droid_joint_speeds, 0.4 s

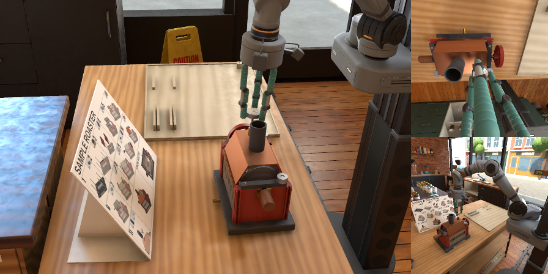R joints -73 45 34 80 -22 75 -37, 494 343 253, 5 0 -100, 69 -72 3, 38. Torso joints 874. Base. Camera 741 1409 877, -10 -83 -54, -99 11 2

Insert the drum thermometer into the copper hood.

[-0.01, 0.02, 0.03, 0.03, 0.02, -0.07, 0.02, 0.78, 0.000, 0.000, 0.000, 0.000]
